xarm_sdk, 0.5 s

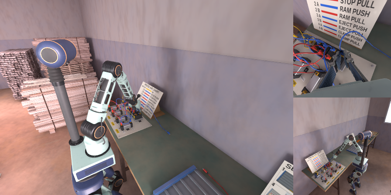R 496 352 126, 47 44 -77, 68 -73 0, 13. Base. Camera -15 -695 818, 45 78 -43, 86 -50 -2
arm.set_servo_cartesian([496.0, 351.6, 126.5, 179.7, -40.1, 43.2])
arm.set_gripper_position(77)
base.move(0.0, 0.0, 0.0)

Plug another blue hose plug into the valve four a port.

arm.set_servo_cartesian([495.1, 351.5, 108.8, 179.6, -40.0, 43.2])
arm.set_gripper_position(0)
base.move(0.0, -0.2, 0.0)
